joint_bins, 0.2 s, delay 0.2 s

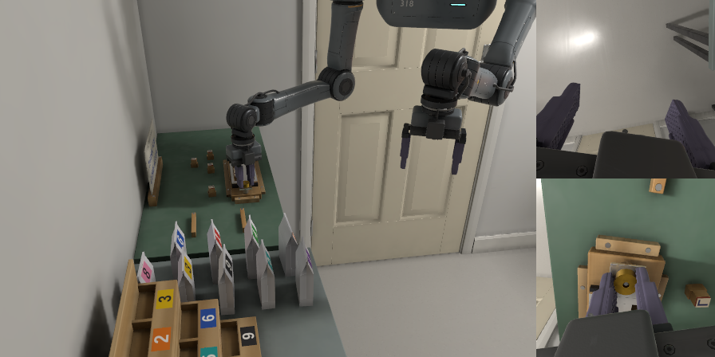R joints 0 0 40 91 -16 -91 -67, 351 -479 58, 0 0 -100, 68 -73 0, 23. L joints 34 -14 -17 78 -3 -115 25, 565 29 291, 0 0 -100, 0 -100 0, 94. Torso joints 670. Base. Camera 1543 -14 773, -83 -27 -48, -30 95 -2

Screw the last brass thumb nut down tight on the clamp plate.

128 129 119 127 170 128 187 42 128 128 128 128 128 128 128 255 128 128 128 128
